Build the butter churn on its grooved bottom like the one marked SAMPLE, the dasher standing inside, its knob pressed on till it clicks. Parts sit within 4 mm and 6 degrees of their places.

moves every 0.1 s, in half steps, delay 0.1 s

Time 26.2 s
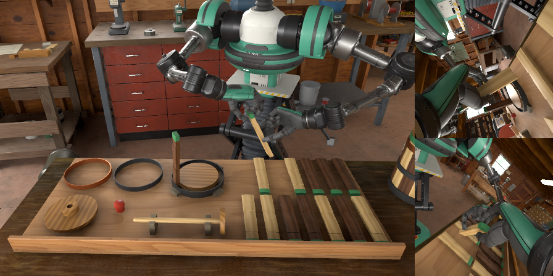C531 R533607464538592510588460525026t515527624i523567626m507568626r490540566l479539560e469590526 L545629466414545478525501403029t516474624i524431625m506431625r490457556l478458551e659585495

Rt500508501i499496500m498495501
Rt500507500i499496500m499495500
Ri500496500m499494499
Rt501504499i500496500m500494499
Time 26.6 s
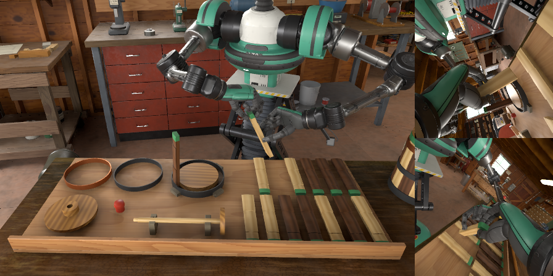C531 R533607464538592510588460525012t515535625i521562626m504562626r490540566l479539560e469590526 L545629466414545478525501403029t516474624i524431625m506431625r490457556l478458551e659585495

Rt501507498i500496500m500494499
Rt501510497i499496500m500494499
Rt501513496m500493498
Rt501515495i499495499
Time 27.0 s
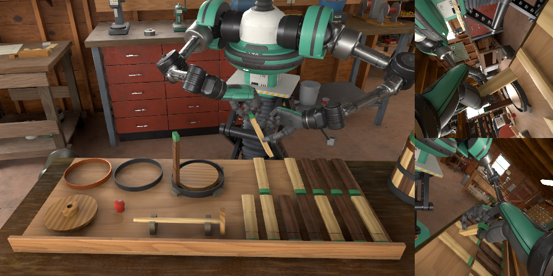C531 R533607464538592510588460525010t515535625i521560627m503560627r490540566l479539560e469590526 L545629466414545478525501403029t516475624i524431625m506431625r490457556l478458551e659585495

Rt501517495i500494499
R500500500502500501500
hold
hold
Lt500485496i499508498m499508497
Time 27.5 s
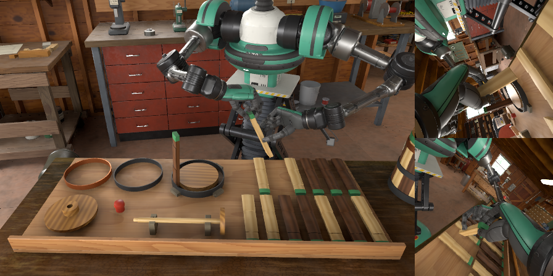C531 R533607464538592511588460525009t515536625i521561627m503560628r490540566l479539560e469590526 L545629466414545478524501403029t516475624i524431625m506431625r490457556l478458551e659585495

Lt500495499i500503499m500503499
Lt500501500i500499500m500499500
Lt500501500i500498500
Lt500501500i500498500m500498500
